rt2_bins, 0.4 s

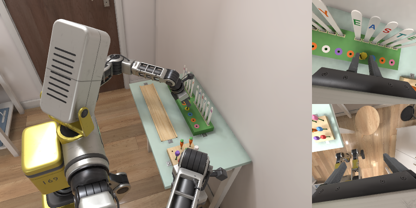R 298 -286 261, 0 0 -100, 0 -100 0, 110. L 583 217 87, 46 -7 -88, -7 -100 4, 27. Base. Camera 114 -502 947, 26 64 -72, 93 -37 1

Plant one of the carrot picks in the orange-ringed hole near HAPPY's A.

0 128 128 128 128 128 128 0 85 84 157 131 126 128 193 128 128 128
